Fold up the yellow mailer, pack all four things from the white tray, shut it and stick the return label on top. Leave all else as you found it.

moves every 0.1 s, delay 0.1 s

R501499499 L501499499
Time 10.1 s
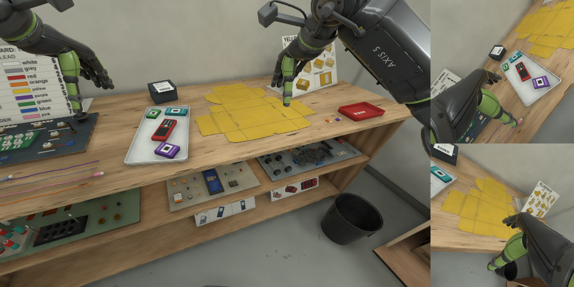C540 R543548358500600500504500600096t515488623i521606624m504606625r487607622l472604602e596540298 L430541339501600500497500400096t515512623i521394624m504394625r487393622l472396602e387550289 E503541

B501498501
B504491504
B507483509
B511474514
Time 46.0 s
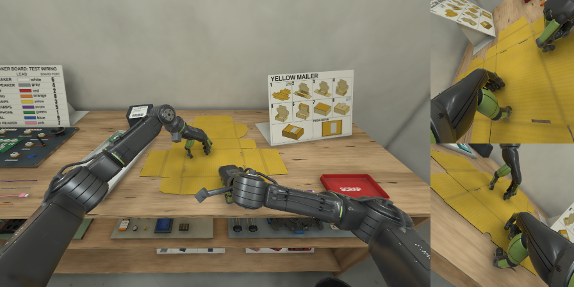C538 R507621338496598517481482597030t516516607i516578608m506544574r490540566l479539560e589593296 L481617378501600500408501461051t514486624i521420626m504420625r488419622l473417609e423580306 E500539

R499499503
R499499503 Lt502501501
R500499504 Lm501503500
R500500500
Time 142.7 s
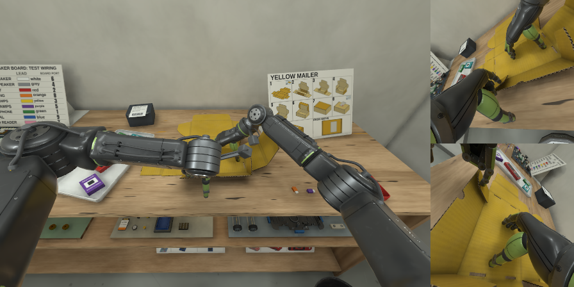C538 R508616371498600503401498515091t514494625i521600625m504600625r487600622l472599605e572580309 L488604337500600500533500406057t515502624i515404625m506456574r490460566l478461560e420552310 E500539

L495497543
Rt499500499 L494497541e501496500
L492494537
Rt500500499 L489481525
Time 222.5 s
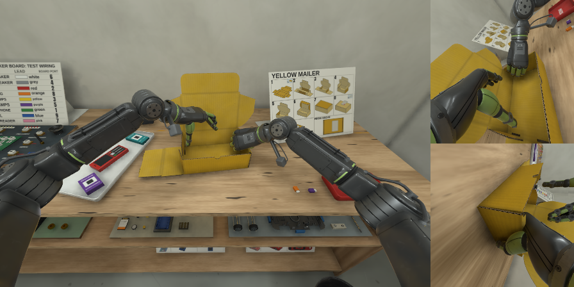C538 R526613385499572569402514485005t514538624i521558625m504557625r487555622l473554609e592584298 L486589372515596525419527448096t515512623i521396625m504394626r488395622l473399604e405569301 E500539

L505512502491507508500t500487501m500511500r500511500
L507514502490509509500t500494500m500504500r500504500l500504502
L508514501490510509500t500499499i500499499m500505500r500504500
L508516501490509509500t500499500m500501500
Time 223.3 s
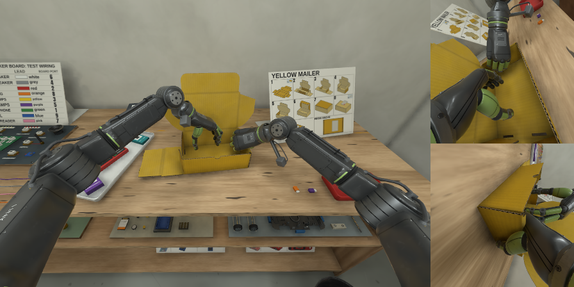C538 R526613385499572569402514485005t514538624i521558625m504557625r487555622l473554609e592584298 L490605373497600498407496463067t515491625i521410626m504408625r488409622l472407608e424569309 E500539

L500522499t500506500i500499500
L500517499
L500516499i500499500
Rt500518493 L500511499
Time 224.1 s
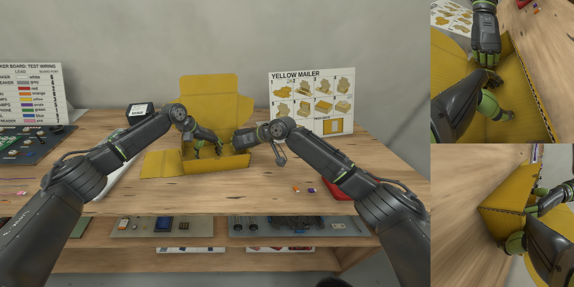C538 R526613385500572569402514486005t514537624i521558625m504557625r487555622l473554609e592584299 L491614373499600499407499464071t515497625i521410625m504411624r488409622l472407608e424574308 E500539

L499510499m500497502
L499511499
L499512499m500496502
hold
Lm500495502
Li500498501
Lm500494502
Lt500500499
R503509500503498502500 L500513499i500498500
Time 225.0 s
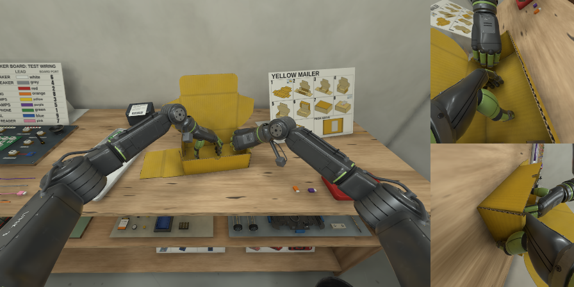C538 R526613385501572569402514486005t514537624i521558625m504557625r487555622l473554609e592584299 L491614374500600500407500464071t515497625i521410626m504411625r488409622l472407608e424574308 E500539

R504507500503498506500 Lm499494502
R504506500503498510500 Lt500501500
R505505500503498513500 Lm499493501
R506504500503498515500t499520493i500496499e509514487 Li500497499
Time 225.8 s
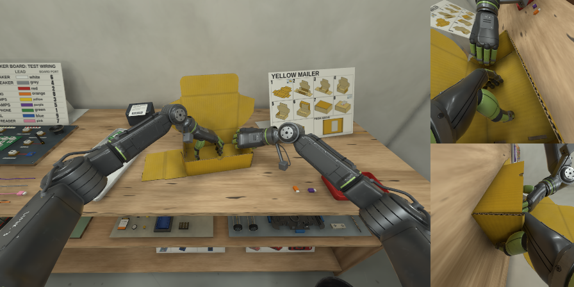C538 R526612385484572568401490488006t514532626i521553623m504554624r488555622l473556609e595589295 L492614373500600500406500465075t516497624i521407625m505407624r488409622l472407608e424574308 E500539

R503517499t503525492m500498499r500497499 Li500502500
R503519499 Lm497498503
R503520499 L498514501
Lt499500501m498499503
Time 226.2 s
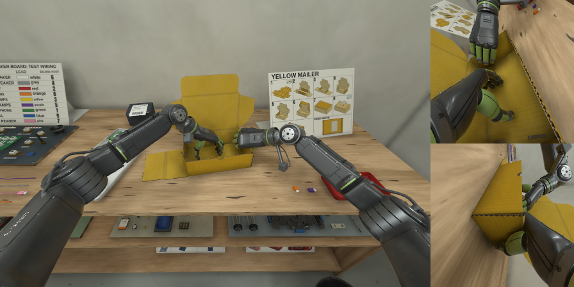C538 R526612386483571568401487489006t514532626i521552623m504554624r487556622l473557610e595589295 L492614374500600500406500465074t515497624i521409625m505406625r488409622l472407608e425574309 E500539

Li500500501m498500503
hold
Li500501501m499499501
Lt500495500i500504500m499501500
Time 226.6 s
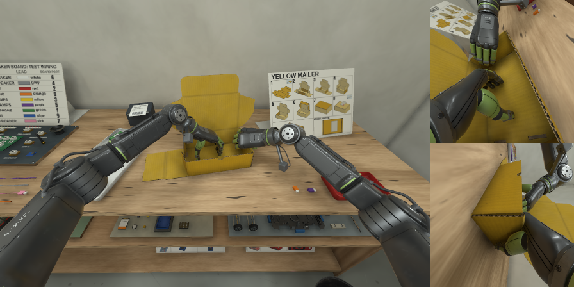C538 R526612386483572568401487489006t513532626i521552623m504554624r487556622l473557610e595589296 L492614374500600501406501465074t515497625i521409626m504407626r488409622l472407608e424574309 E500539

Lt500486500i500508500m500504500
Lt501476499i500513500m500507500
R503518499504495503500t502519494r500497499 L497515501t501477499
R503514499505495499500t501506499m500499500r500499500l500499500 Lt501484499i500509500
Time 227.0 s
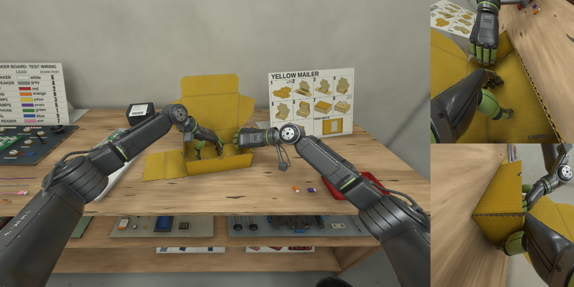C538 R526612386483572568401488489006t513532626i521552623m504554624r487556622l473557610e595589296 L492614374499600500407499464064t515490625i521412626m505408625r488409622l472407608e425574309 E500539

R502508500505495495500t500499500i500501500m500501500r500501500l500501500 Lt500495499i500505500
R502504500505496492500t500496500i500503500m500503500r500503500l500502500 Lt500502500i500503500m500501500
R501500500506497490500t500494500i500505500m500505500r500505500l500506500 L497515500t500505500i500501500
R500499500505498491500t501493499i500512501m500509500r500509500l501507499 Lt500506500i500499500m499499500
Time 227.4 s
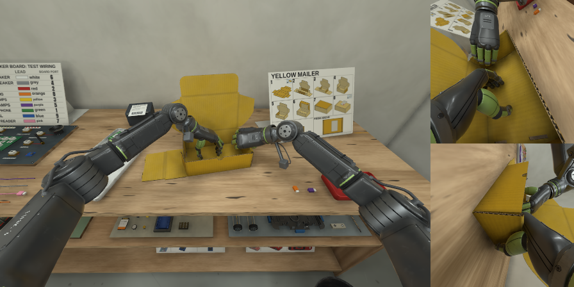C538 R526612385490572569401500486011t514530626i521555623m504557625r487558622l473558610e594587296 L492614374499600499407499464056t516485625i521414625m505412625r488409622l472407608e424574308 E500539

R499500500504499493500t501498499i500513502 L496514499t499507500i499498500
R499500500503499495500t501501499i500513502m500505501l499506499 Lt499508500i499497500m499497500
Rt501503499i500509501r500501499 Lt499508500m500497501
Ri500501501l499502500 Lt500508500i500497501
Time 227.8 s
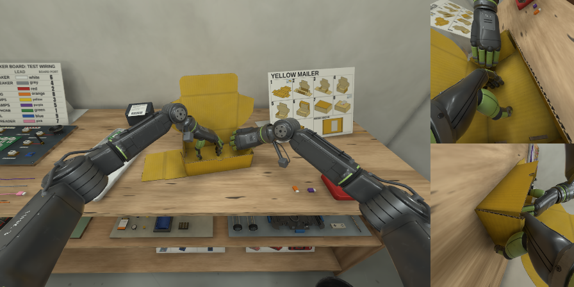C538 R526611385496569572402511484026t515527625i521570625m504565625r487566622l473566609e594585297 L491614374499600499407499464059t515487624i521414625m504412624r488409622l472407608e424574308 E500539

Rt500503499i500496500
Rt500501500 Li500497501
Rr500499500l500499500 Lt500503500i499496500
Rt501504499i500498499m500498499r500497500l500496500 Li499496500m499498501
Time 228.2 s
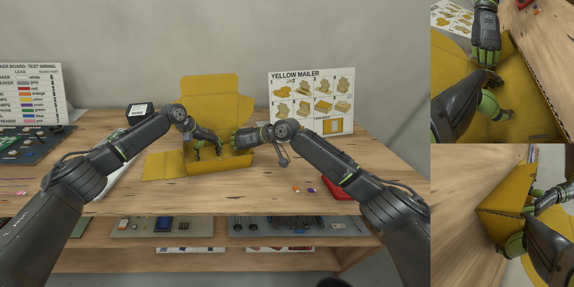C538 R526611385496569572402511484023t515529624i521569625m504565626r487565621l473567609e594585297 L491614374500600500407500464068t515495624i522413626m505411625r488409622l472407608e424574308 E500539

R500500500500500500500t501510498i500496499m500497499 Lt500503500i499495500
Rt501513496i500494498m500496498 Li499494500m499497501
Rt501509498m500496499 Lt500503500
Rt500508498i500495499m500496499r500499500 Lt500501500i499493500m499497501
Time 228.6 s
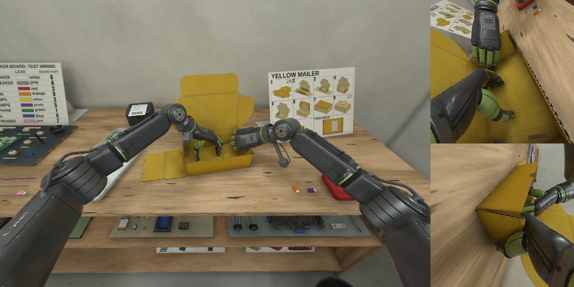C538 R527611385495569572402511484014t515535623i521565624m504562624r487562621l473563609e594585297 L491614373500600500406500465071t515497624i522412626m504410625r488409622l472407608e424574308 E500539

Ri500497500 Lm499497501
Rt500505499i500499501r500498500l499499500 Lt500499500i498492499
Rt500503499i500501500m500499500 Lm499497501
Rt500501500i500502501m500500501 Li498491499
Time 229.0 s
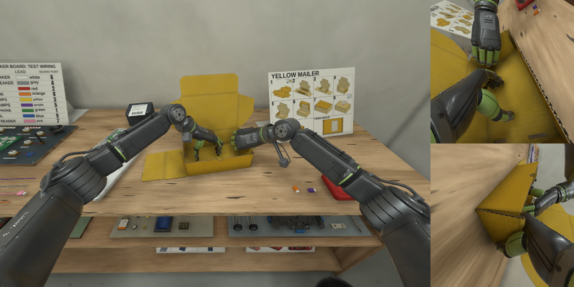C538 R527611385496569572402511484013t515535623i521564625m504561624r487561621l472563609e594585297 L491614373500600500406500465073t515498624i521410625m504410625r488409622l472407608e424574308 E500539

R500500501l500499500 Lm499496501
Rt500501500 Li500498500m498495502
Rt500502500i500498500m500498500r500498500l500498500 Li501500500
Rm500498499 Lt500497500i501501500m498495503
Rt500503499 Li501503500
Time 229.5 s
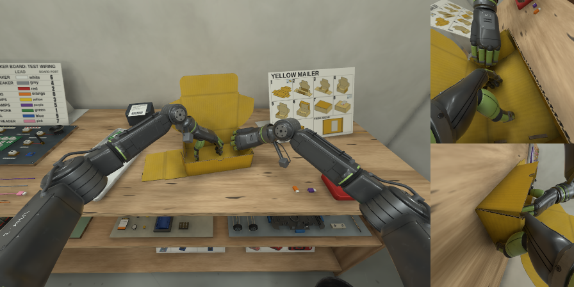C538 R526611385495569572402511484015t515534624i521565625m504562626r487560621l472562609e594585297 L491614374499600500407499464076t515499624i520404625m504411624r488409622l472407608e424574308 E500539

Rt500502499m500498499r500499500l500499500 Li501504500m498494503
Rt500501500 Lt499497500
R500500500500501500500 Li501503501m498493503
Rt499500500i500501500m500499500 Li501503501
R500501501 Lm498492503
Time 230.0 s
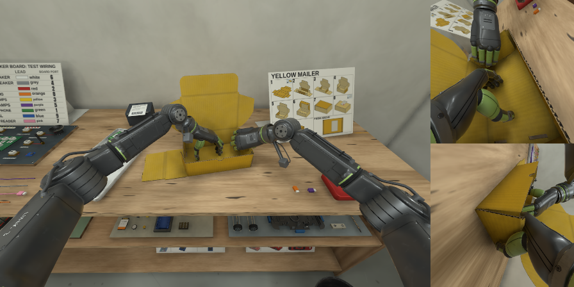C538 R527611385496569572402511484014t515534624i521564625m504561625r487558621l472560609e594585297 L491614374500600500406500465072t515496624i521408625m504411625r488409622l472407608e424574308 E500539

Li500503500m497491503
hold
Lt500500501
Lt501501500m497490502
Rt501500500 Lt501502500i500499500
R500501501 Lm497489502
hold
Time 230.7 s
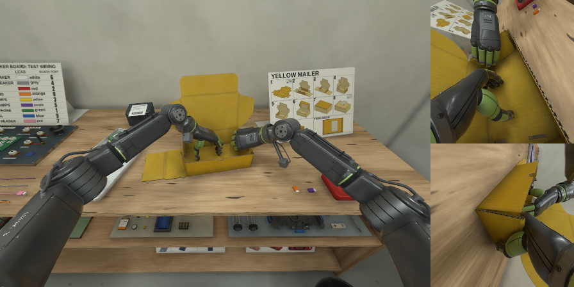C538 R527611385496569572402511484015t515533624i521565625m504561625r487558621l472560609e594585297 L491614374500600501406500465071t515497624i521410625m504411625r488409622l472407608e424574308 E500539

hold
R500508501 Lm497489502
R500514500
R501517500 Lm498488502
R501521501
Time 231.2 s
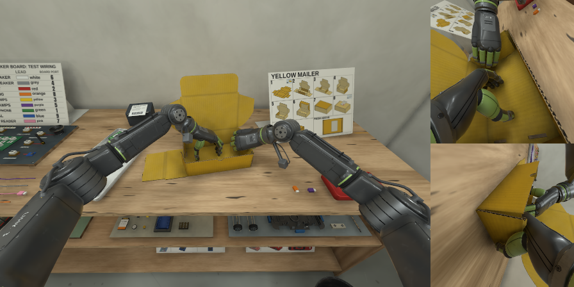C538 R526612386496569572402510484016t515533624i521565625m504561625r487558621l472560609e594585297 L491614374500600501406500465072t515497624i521410625m504410625r488409622l472407608e424574309 E500539

hold
R502520502t500501500 L499514501497499504500
hold
hold
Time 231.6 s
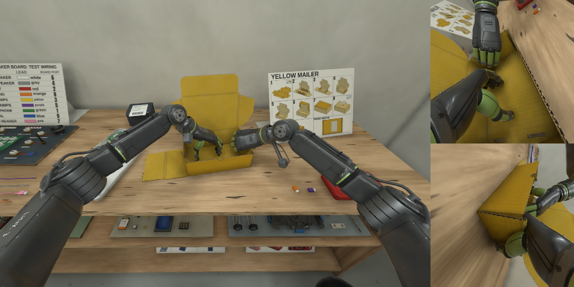C538 R527613386496571570402510484016t515532624i521565625m504561625r487558621l472560609e593585299 L491614374500600501407500464073t515497624i521410625m504409625r488409622l472407608e424574309 E500539

R502518502506496499500t500503500i500499500 L499515502
R503517502508493497500t501508498i500497499m500498499
R506516503509495495500t501513496i500494498m500496498r500499500
R507516505510497495500t501515495i500494498 Lm498490502
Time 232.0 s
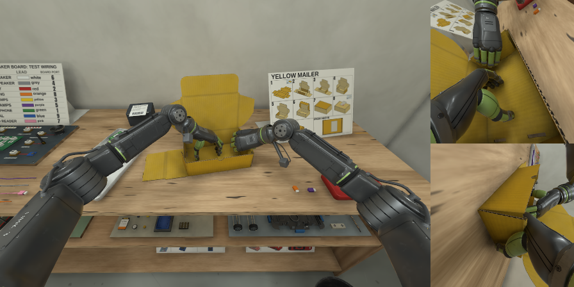C538 R527613386495569572403514479015t516533624i521564625m504560625r487558621l472560609e593585299 L491614374500600501407500464073t515497624i521410625m504409625r488409622l472407608e424574309 E500539

Rt500513496m500497499
Rt500513496r500499500
R505518503i499494499
Rr500499500 Lm498491502
hold
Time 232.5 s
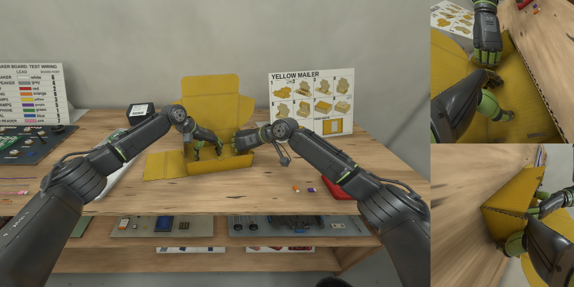C538 R527613386497568574404519479011t517535624i520563625m504560625r487557621l472560609e594584299 L491614374500600501407501464073t515497624i521410625m504408625r488409622l472407608e424575309 E500539

Rt499511496i500495498
Rt499509497 Lm498491502
Ri500496499
Rt500513496i500494499
Rt501524490i500488496m501493497
R505519503t503535482i499481493m501490496r501499499 Lm498492502
hold
Rt503534482r500498499
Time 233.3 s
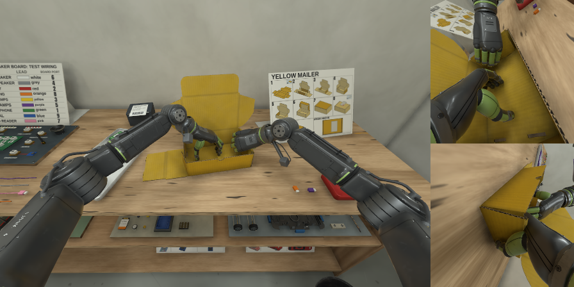C538 R527613386498568574404519480008t517537623i520561624m505559624r488556621l472560609e594584299 L491614374500600501407501464073t515497624i521410625m504409625r488409622l472407608e424575309 E500539

Rt503534482r500497499
hold
hold
hold
Lm498492501
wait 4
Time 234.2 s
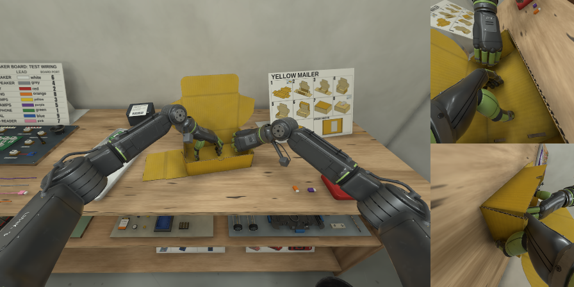C538 R527613386499568574404520480007t517538623i520561624m505558624r488555621l472560609e593584299 L492614374500600501407500464073t515497624i521410625m504409625r488409622l472407608e424574309 E500539

hold
hold
Lm497493502
Lt499500500
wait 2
R504518502
R504517502
R504516502 Li500499500
R504515502r500499500 Lm498493502
R504514502 L499514501
hold
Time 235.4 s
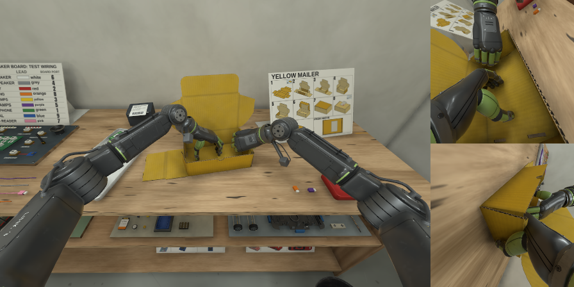C538 R528612386499568574404520481006t517538623i520560624m505558624r488555621l472560609e594584299 L492614374500600501407500464073t515497624i521409625m504409625r488409622l472407608e424574309 E500539

R504513502r500500499 Lm498493503
R503512502 Lt500499500
R503511502
Rr500498499
Li500501500m499492502
R503510502
hold
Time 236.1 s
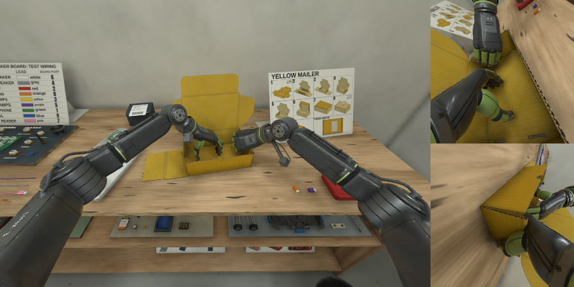C538 R528612386500567574404520481005t518539623i520559624m505557624r487555620l472560609e594584299 L492614374500600501407500464072t515497624i521409625m504410626r488409622l472407608e424574309 E500539

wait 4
R503514502t502528486i500488495m500494497r501499500
R503517502t501524488i500490496m500495497 Lm498492501
R504520502t501521490i500492497m500496498r500500501
R504523502t500520491i500493497
R504525502t500518492i500494498m500497499 Lt500501500
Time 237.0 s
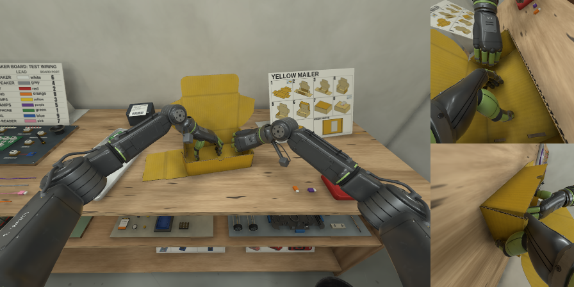C538 R528612386499567574404520481005t518538623i520559624m505557624r488555620l472560609e594584299 L491614374500600501407500464073t515497624i521410625m504408625r488409622l472407608e424574309 E500539

R504526502506496502500t500518493r500501500 L500515502
Rt500517493i500495498
Lt501501500
R505526503t500516494m500498499 Li500499500m499493502
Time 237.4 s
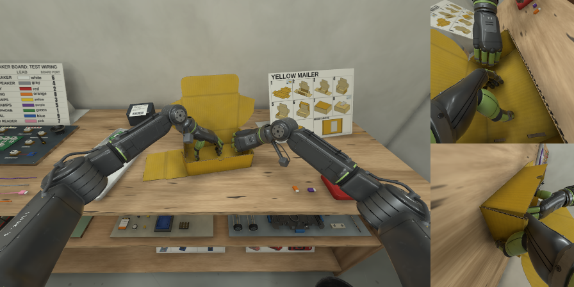C538 R528613387499567574404520481006t517537623i520559624m505557624r488556621l472560609e593584300 L492614375500600501407500464073t515497624i521410625m504408625r488409622l472407608e425575310 E500539

Rr500499500
Lm499494502
Ri501496499
Rr500501500
hold
R504525502t501520492i500493498m500497499
R504520502504497501500t503531484i499487495m500493497r500498499
R503513502503497501500t503533482i499486494r500497499 L499515501
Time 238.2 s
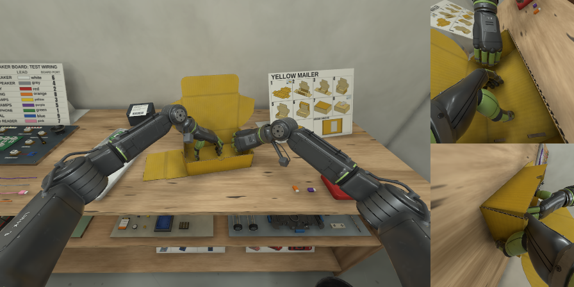C538 R528613387499568574404520481006t517538623i521559624m504557624r488556621l472560609e593584300 L492614375500600501407500464073t515498624i521410625m504409625r488409622l472407608e425575310 E500539

R502507503504497502500i499485494 Lm499494503
R501502503 Lt500499500
R502501502r501500500 Lm498493503
R502500502m500493497
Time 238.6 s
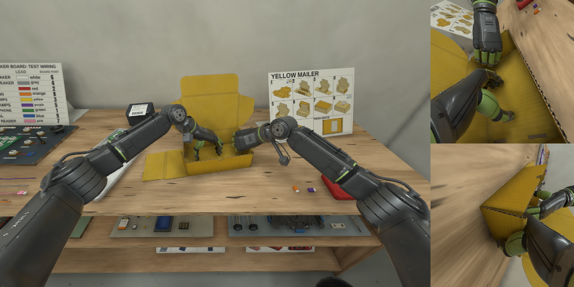C538 R527612386500568573404521481004t517539623i520558624m504557624r488554620l472560609e593584299 L491614374500600501407500464073t516498624i521409625m504410625r488409622l472407608e424574309 E500539

Rr500499500
L498514500m498491502
hold
hold
Rm501493496r500501500 Lm497490502
hold
hold
Rt502531483r500499499 Lm497490502
hold
Rt501531483r500498499 Lm497489502
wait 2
R502506502
R502511503 Lm497488502
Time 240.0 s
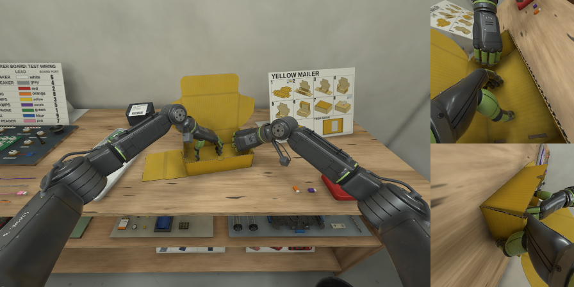C538 R528612386500568574404521481004t518539622i520558624m505557624r488555620l472560609e593584298 L492614374500600501407500464073t516497624i521409625m504410625r488409622l472407608e424574308 E500539

R502515502 L498514500
R502520502t503532483 Lm497489502
R502523502
R503525502 L499515502
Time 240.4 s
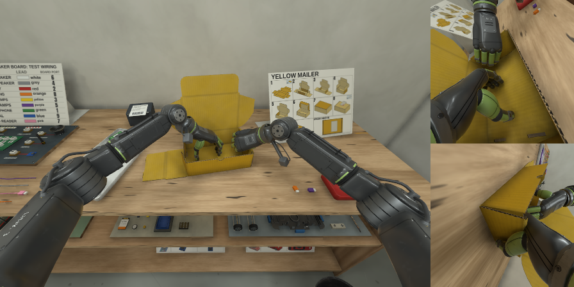C538 R528613387500568573404520481004t517539623i520558624m505556623r488554620l472560609e593584299 L491614374500600501407500464073t516497624i521409625m503408626r488409622l472407608e424575309 E500539

R503526502 Lm498490501
hold
L500515502m498491501
Lm499491501
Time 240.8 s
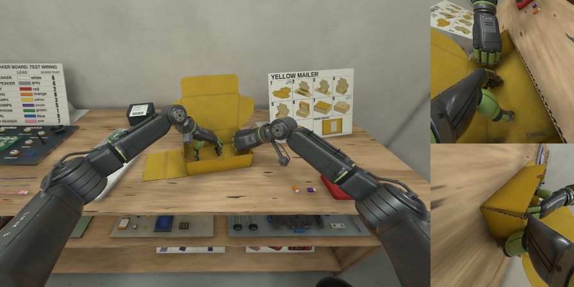C538 R528613387500569573404520481004t517538623i520558624m505556623r488554620l472560609e593584300 L491614375500600501407500464074t516497624i521409625m503408625r488409622l472407608e424575310 E500539

L500515502m499492501
R503526502 Lm499492502
Lt499500500
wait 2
R504522502507496502500 Lm499493502
R504519502510495503500
R505516501511495503500
R506515501512495504500m500494497 Lt499499500
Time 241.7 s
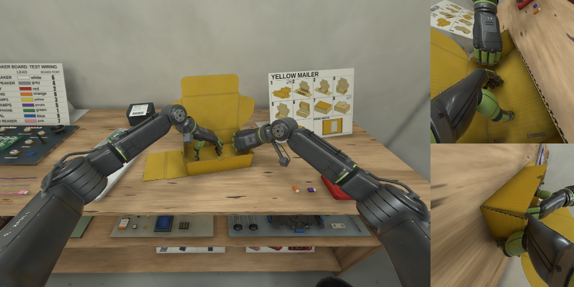C538 R528612387499567574404520481004t518538623i520558624m505556623r488554620l472560609e593585299 L492614374500600501407500464074t515498624i521409625m504408625r488409622l472407608e425575309 E500539

R505515500512495504500t502532482
hold
hold
Rt497513494 Lm498494502
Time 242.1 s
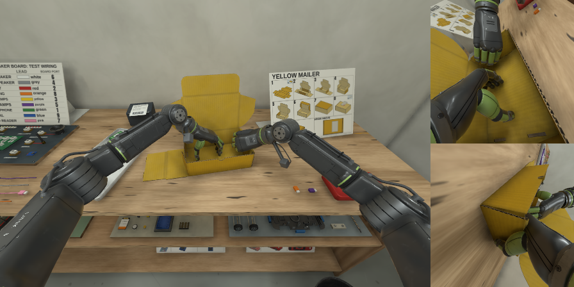C538 R528612386499564577404521482003t520539623i520558624m504556623r488554620l472560609e595585298 L492614374500600501407500464074t515497624i521409625m504408625r488409622l472407608e425574309 E500539

Rt492478501
Rt492474501
Rt493468501 Lt499499500
R508517501t499479500 Lm498494503
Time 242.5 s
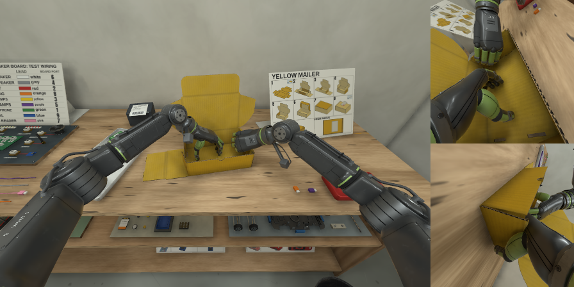C538 R527612386496563578404519480024t513515624i520554622m505553622r488554620l472560609e595586297 L492614374500600501407500464074t515497624i521409625m504408625r488409622l472407608e425574309 E500539

Rt502486499 Lm498495503
Rt504495499
Rt504503499
hold
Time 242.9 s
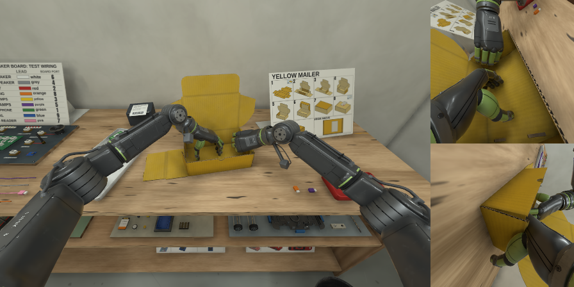C538 R527611386496562578404519480035t516503623i520553622m505552621r488554620l472560609e595586297 L492614374500600501407501464073t514497624i521409625m504409626r488409622l472407608e425574309 E500539

Lt501500500
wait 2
Ri500486493m501486491r502486492
Lm498495502
Rr502487492
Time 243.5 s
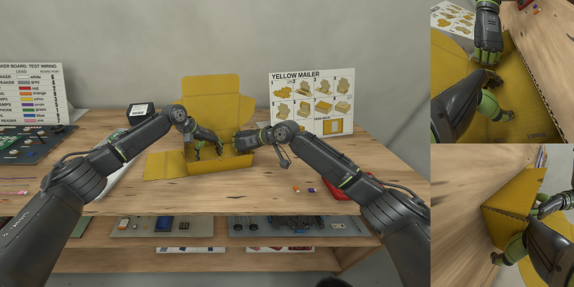C538 R527611386496562578404520480030t517507623i520552622m504550620r488551618l472560609e595586297 L492614374500600501407501464073t515497624i521409625m504408626r488409622l472407608e425574309 E500539

Rr501490491
R507517503506499501500m501493494r502488490 Lm499501502
hold
R508517503 Lt500501500m500503501
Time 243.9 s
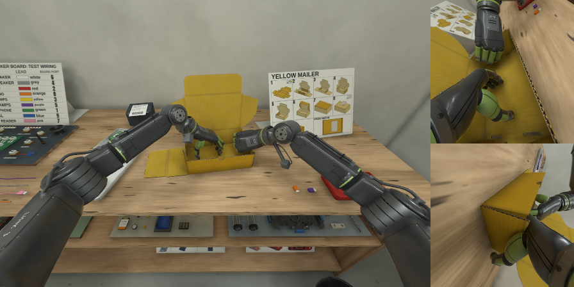C538 R527611386494562578404519478025t518506623i521548620m504545617r489541612l472560609e595586297 L492614374501600501407501464075t515497624i521409625m503404626r488409622l472407608e424575309 E500539

Lm500504501
Lm500505501
Lm500506502
Lm500507502
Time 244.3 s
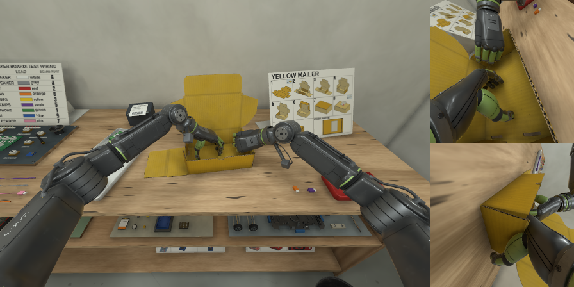C538 R527611386493562578405518477024t518506623i521547619m505544616r490540611l472560609e595586297 L492614374500600501407500464075t515497624i521409625m503405625r488409622l472407608e424574309 E500539

Lm500508502
hold
R509520503505502501500 Lt499500500m501509502
R509523503504502502500 L497515500m501510501
R509525503503502502500 Lm501511501
R509527502502502502500 L497516500m501512501
R509528502501502502500
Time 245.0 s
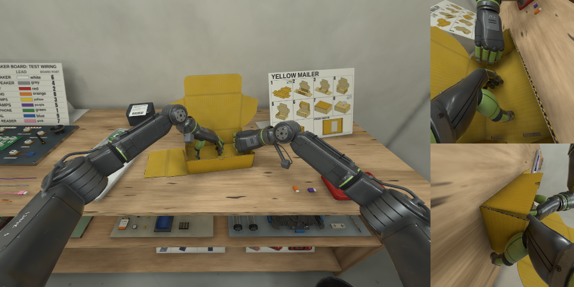C538 R527612386492564577404516477023t518506623i521546619m505543616r490539611l472560609e595586297 L492614374500600501407501464075t515497624i521409625m503405625r488409622l472407608e425574309 E500539

R510530502501502502500 Lm501513501
R510530502501502501500i499493496 Lm501514501
R510531502i499492495 Lm501515501
R510530503503502500500 Lt499499501
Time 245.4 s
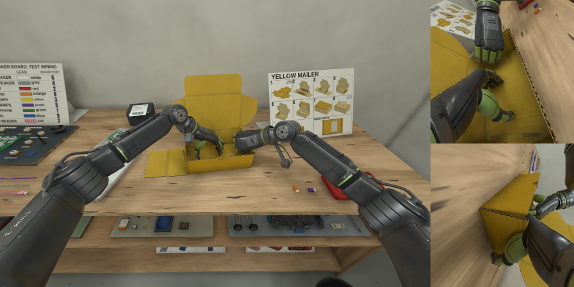C538 R526613385491567574404513476022t517506623i521544618m505542615r490539610l472560609e594586298 L492614375500600501407501464076t515498624i521409625m503405625r488409622l472407608e425575309 E500539

Ri499492495 Lm501516501
Lm501517501
hold
Lm502517500
